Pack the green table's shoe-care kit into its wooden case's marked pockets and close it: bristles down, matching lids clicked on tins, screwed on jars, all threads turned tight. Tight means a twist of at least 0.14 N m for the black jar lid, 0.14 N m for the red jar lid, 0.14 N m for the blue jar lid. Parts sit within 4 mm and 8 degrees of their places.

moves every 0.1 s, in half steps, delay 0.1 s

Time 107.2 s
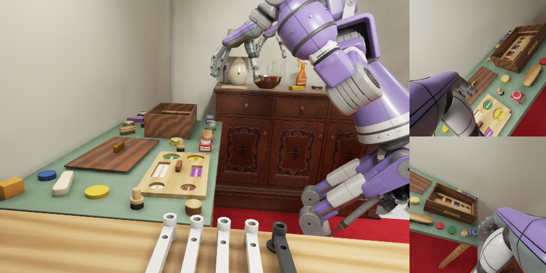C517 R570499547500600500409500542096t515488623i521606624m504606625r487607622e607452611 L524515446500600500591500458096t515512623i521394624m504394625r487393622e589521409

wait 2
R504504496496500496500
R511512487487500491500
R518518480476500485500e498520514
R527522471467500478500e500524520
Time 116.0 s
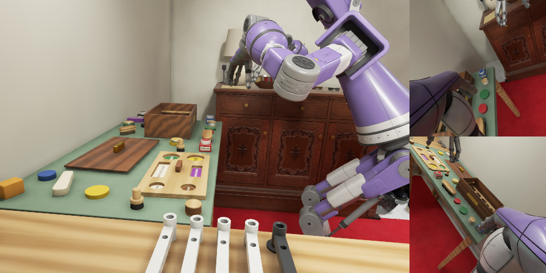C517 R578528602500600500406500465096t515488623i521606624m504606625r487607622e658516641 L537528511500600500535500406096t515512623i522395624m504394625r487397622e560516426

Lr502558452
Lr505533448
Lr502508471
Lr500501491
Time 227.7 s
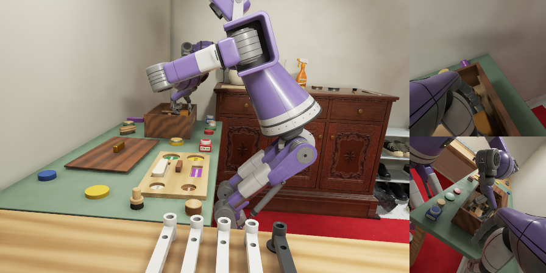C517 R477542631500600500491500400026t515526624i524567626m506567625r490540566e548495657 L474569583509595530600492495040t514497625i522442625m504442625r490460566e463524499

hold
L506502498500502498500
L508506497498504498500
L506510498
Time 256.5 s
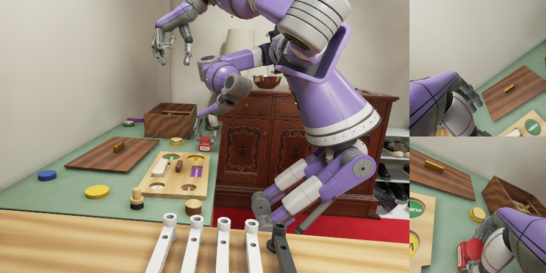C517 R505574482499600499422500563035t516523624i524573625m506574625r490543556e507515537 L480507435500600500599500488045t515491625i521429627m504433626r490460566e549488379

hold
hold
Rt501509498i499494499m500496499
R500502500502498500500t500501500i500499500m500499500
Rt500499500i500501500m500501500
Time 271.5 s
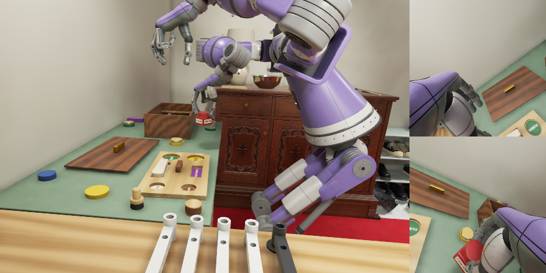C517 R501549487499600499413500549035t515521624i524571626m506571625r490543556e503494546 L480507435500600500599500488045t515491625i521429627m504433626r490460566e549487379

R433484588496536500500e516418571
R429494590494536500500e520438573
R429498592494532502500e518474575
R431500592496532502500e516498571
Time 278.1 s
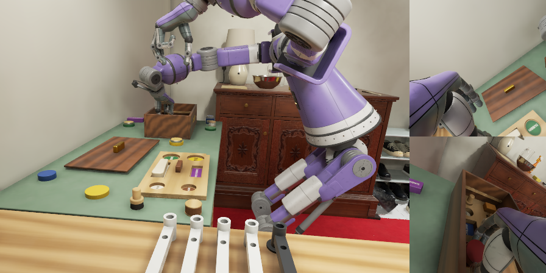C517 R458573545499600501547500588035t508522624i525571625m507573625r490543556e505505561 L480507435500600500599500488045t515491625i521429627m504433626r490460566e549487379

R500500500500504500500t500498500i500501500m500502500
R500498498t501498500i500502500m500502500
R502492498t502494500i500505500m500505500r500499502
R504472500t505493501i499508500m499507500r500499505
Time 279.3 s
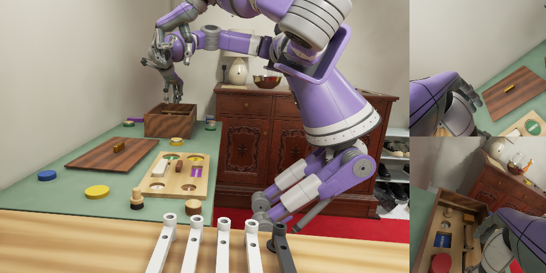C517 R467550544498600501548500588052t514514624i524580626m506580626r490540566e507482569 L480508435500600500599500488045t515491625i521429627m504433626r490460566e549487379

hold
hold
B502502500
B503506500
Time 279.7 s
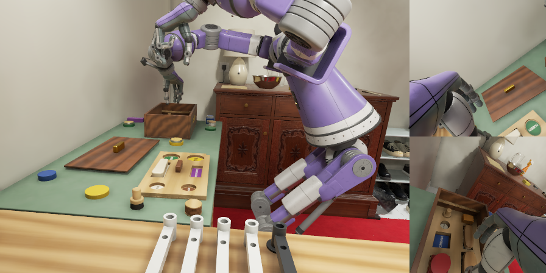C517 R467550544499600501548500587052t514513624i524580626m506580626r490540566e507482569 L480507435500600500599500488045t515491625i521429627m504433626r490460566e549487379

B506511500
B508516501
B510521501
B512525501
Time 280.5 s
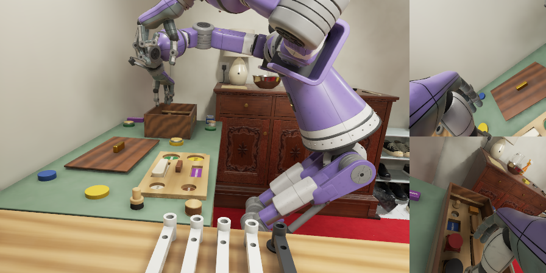C517 R458550529499600501548500588052t514513624i524580626m506580626r490540566e498482554 L471507420500600500599500489045t515491625i521429627m504433626r490460566e541487364

B519538501
B519539501
B519539502
B518538502
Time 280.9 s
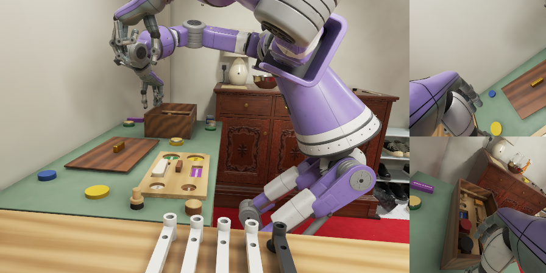C517 R449550513499600501548500588052t514513624i524580626m506580626r490540566e488482538 L462507405500600500599500489045t515491625i521429627m504433626r490460566e532487349

B518538501
B518537501
B517535501
B516532501
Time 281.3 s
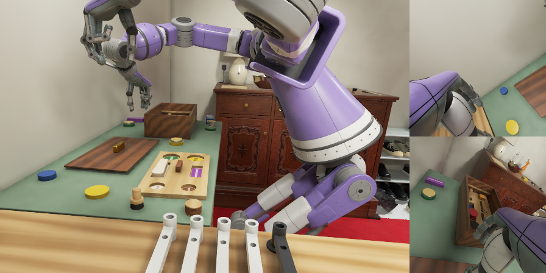C517 R440550497499600501547500588052t514513624i524580626m506580626r490540566e479482523 L454507389500600500599500489045t515491625i521429627m504433626r490460566e524487333

B515530501
B513527501
B511522501
B508518501
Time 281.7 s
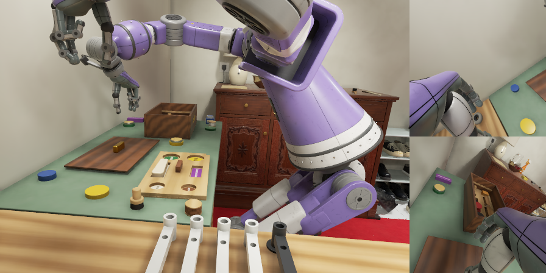C517 R432550485499600501547500588052t514513624i524580626m506580626r490540566e471482510 L446508377500600500599500490045t515491625i521429627m504433626r490460566e517487321

B506513500
B504509500
hold
hold
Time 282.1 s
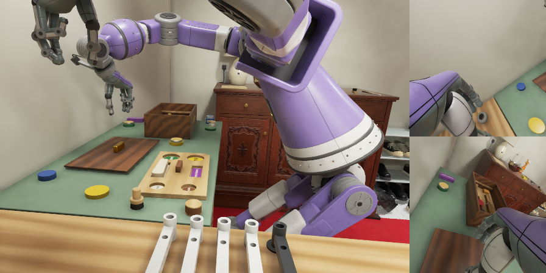C517 R429550478499600501547500588052t514513624i524580626m506580626r490540566e468482504 L443507370500600500599500490045t515491625i521429627m504433626r490460566e513487315

hold
hold
hold
R498486504500494500500t501502500i500498500m500498500e504478500
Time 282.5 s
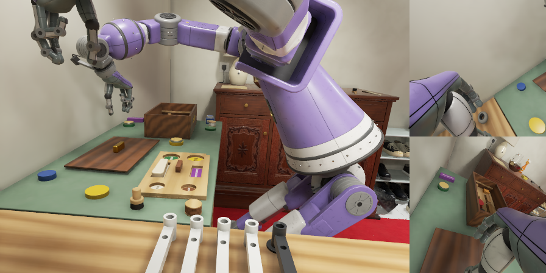C517 R429550479499600501547500588052t514513624i524580626m506580626r490540566e468482504 L443507371500600500599500490045t515491625i521429627m504433626r490460566e513487315

R499476510500488502500t501505500i500495500m500495500e508462503
R499486516500478504500i500495500m500495500
R501506518502468506500i500498500m500498500
R499516522502464506500t501512498i500494499m500494498r500500498
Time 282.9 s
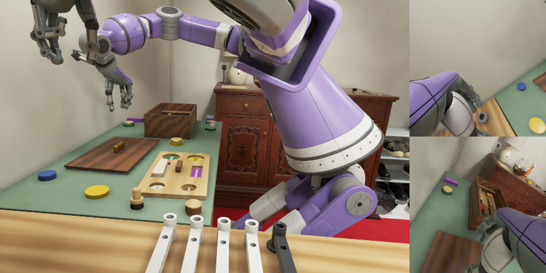C517 R429547480497600501539500592044t515517625i524576626m506576626r490540566e469476506 L443507371500600500599500490045t515491625i521429627m504433626r490460566e513487315

R498520526500464506500t500502500i500498500m500498500r500499500
R496520536500466506500t499499500i500501500m500500501r500500501
R495520548500472506500t499495501m500502501
R491516575500482504500i500501500
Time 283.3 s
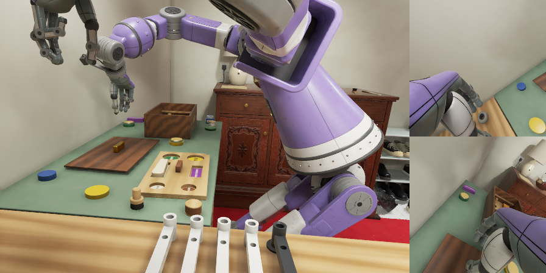C517 R428552487492600501512500599038t515521624i524574625m506574626r490540566e473476516 L443507371500600500599500490045t515491625i521429627m504433626r490460566e514487315

R488512595500492502500
R485508609
R487508609500498500500
R487508609500498500500
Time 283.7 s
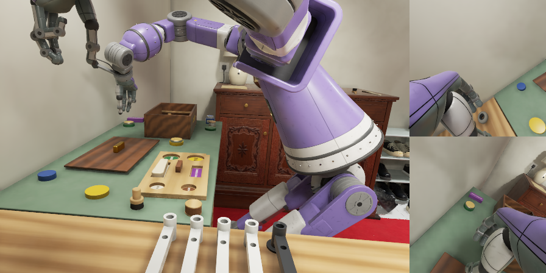C517 R426554504491600500506500600040t515519625i524574625m506574626r490540566e478477526 L443507371500600500599500490045t515491625i521429627m504433626r490460566e514487315

R487508609500496500500e540522559
R485508611502496502500e542528557
R487508611
R487508607500498502500
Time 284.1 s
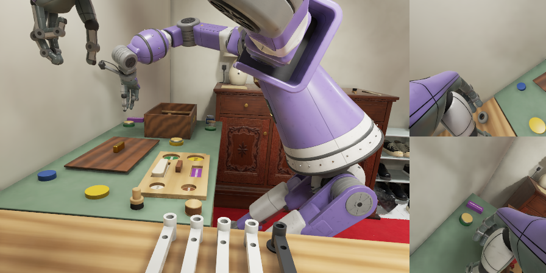C517 R423556527491600500503500600040t515519625i524574625m506574626r490540566e487481539 L443507371500600500599500490045t515491625i521429627m504433626r490460566e513487315

R485508609500496502500
R485508611e528526532
R487508611
R487508607500498502500
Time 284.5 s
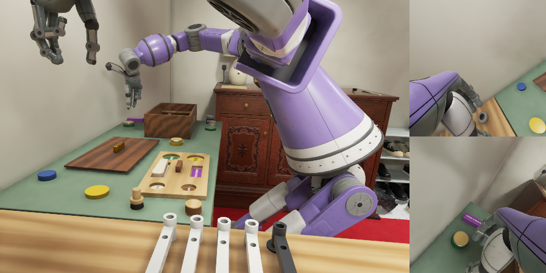C517 R421557550491600500501500600040t515519625i524574625m506574626r490540566e494486546 L443507371500600500599500490045t515491625i521429627m504433626r490460566e513487315

R485508605500496502500
R485508609502496502500
R487508603502496502500e492512497
R490510585
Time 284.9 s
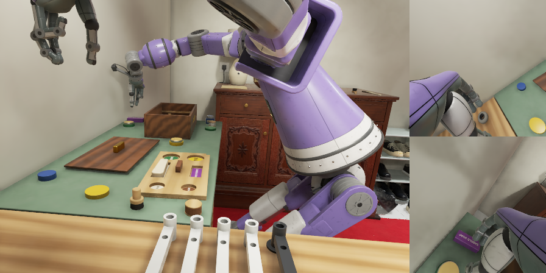C517 R418559576490600500499500600040t515519625i524574625m506574626r490540566e496491548 L443507371500600500599500490045t515491625i521429627m504433626r490460566e513487315

R490510561500498502500
R494508530
hold
hold
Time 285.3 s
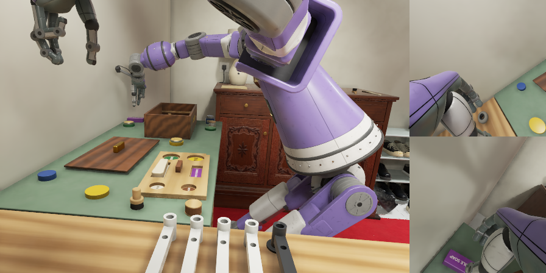C517 R417561587490600499497500600040t515519625i524574625m506574626r490540566e494493547 L443507371500600500599500490045t515491625i521429627m504433626r490460566e513487315

hold
R498528500
R498554502
R500568502
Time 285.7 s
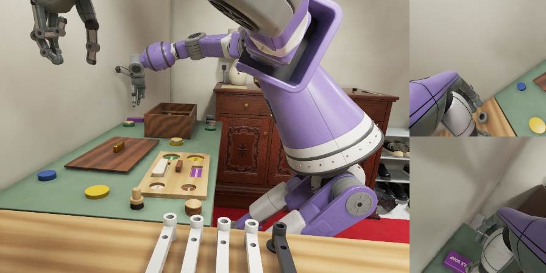C517 R416563587490599500497500600040t515519625i524574625m506574626r490540566e494494547 L443507371500600500599500490045t515491625i521429627m504433626r490460566e513487315

R500564500
R500556500
R500546500
R500530500
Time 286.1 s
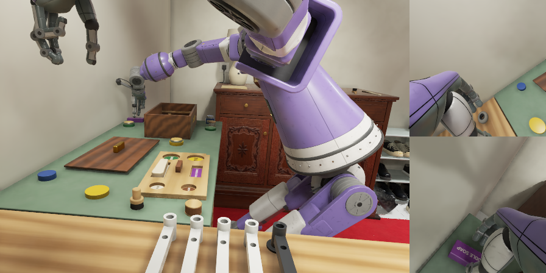C517 R416576587490599499497500600040t515519625i524574625m506574626r490540566e491501544 L443507371500600500599500490045t515491625i521429627m504433626r490460566e513487315

R500512500
hold
hold
R500500500500498500500t500506500i500495500m500494500
hold
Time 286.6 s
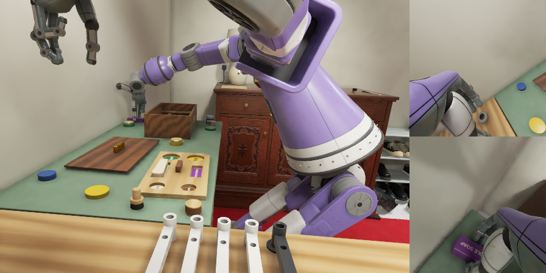C517 R416580587490599500497500600040t515519625i524574625m506574626r490540566e490504543 L443507371500600500599500490045t515491625i521429627m504433626r490460566e513487315

Rt500506500i500495500m500494500
Rt500505500i500495500m500494500
Rt500505500i500495500m500494500
Rt500500499i500498500m500499499
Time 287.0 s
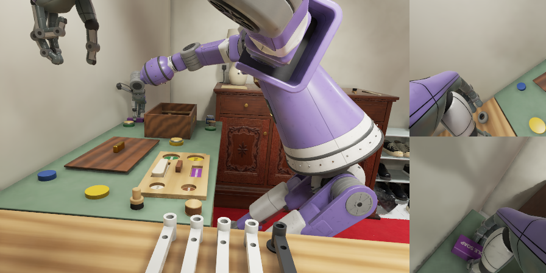C517 R416580587490599499496500600028t515525625i524568625m506568626r490540566e490504543 L443507371500600500599500490045t515491625i521429627m504433626r490460566e513487315

R500500500500502500500t501507498i500498499m500497498r500500499
Rt501514496i499496498m500494497r500500497
Rt502519495i499494498m500492497
Ri499493498r500500497
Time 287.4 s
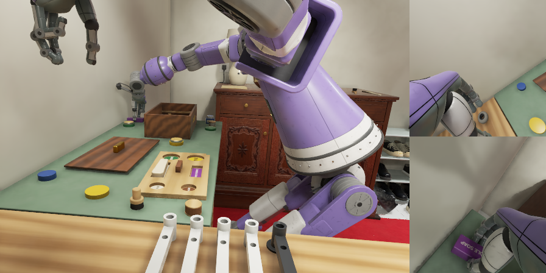C517 R416580587490599500497500600026t515526624i524567625m507567625r490541564e490504543 L443507371500600500599500490045t515491625i521429627m504433626r490460566e513487315

Rt501516496r500500497
R500494500
R500470500r500500497
R500438500e515456515
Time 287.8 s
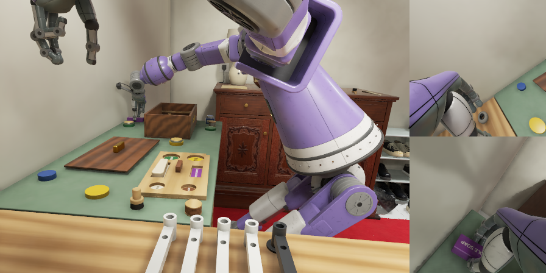C517 R416579587490599500497500600025t515527624i524567625m507567625r490541561e490504543 L443507371500600500599500490045t515491625i521429627m504433626r490460566e513487315

R502410498r500501497
R503396492500498500500
R510404475500488500500
R515414455500476500500r500501498
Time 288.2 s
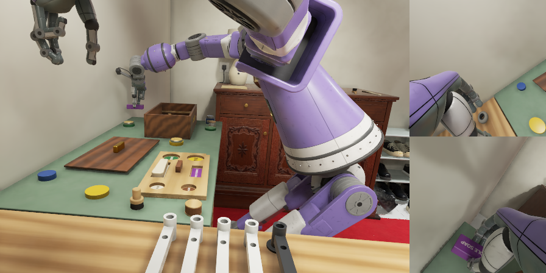C517 R417560586489599500496500600025t515527624i524567625m507567625r490541558e494494547 L443507371500600500599500490045t515491625i521429627m504433626r490460566e513487315

R524442434500454500500e573464543 Le502500500
R529466420498434502500e585482546
R534488408498426502500e587500542
R535496399498424502500e578508533
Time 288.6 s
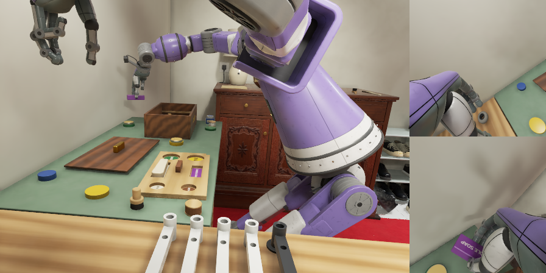C517 R422549571489599496461499592025t515527624i524567625m507567625r490542556e509486556 L443507371500600500599500490045t515491625i521429627m504433626r490460566e514487315

R535502393498422500500
R535502395498424500500
R537502393498422502500
R537502391498422502500
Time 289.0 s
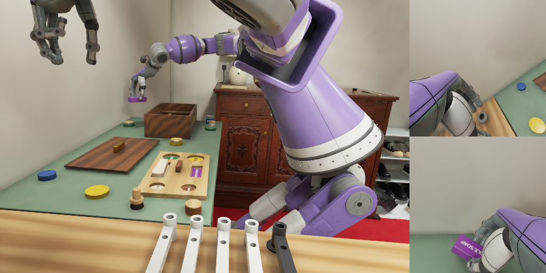C517 R429549550491599491419498558025t515527624i524567625m507567625r490542556e524489561 L443507371500600500599500490045t515491625i521429627m504433626r490460566e514487315

R537502391496422502500
R535504391496424500500
R535502393498424502500
R535502393498424502500e494494498 Le500500502
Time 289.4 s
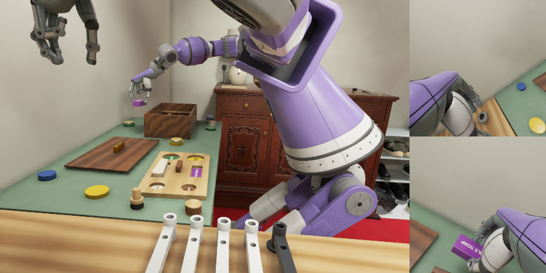C517 R437549527496599487400497507025t515527624i524567625m507567625r490542556e530491563 L443507371500600500599500490045t515491625i521429627m504433626r490460566e514487315

R537502393498424502500e484490497
R537500395498424502500e474488494
R543502395498422500500
R545502397498422500500
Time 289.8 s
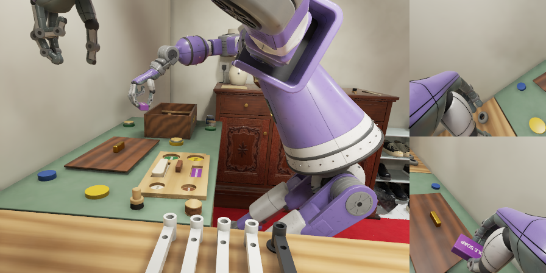C517 R445549505502599487411496454025t515527624i524567625m507567625r490542556e528490563 L443507371500600500599500490045t515491625i521429627m504433626r490460566e514487315

R546502405496422498500
R546502411496422498500
R548502415496420496500e432494472
R551502416498422496500e426492467
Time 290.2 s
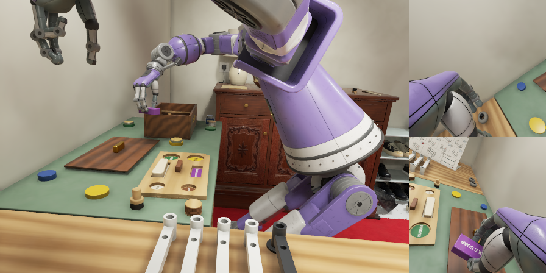C517 R455549486509599489449495414025t515527624i524567625m507567625r490542556e518488560 L443507371500600500599500490045t515491625i521429627m504433626r490460566e514487315

R555502416498420496500e419496461
R555500420498422496500e421500453
R557500422498422496500e416502443
R559502418498420496500e411504434
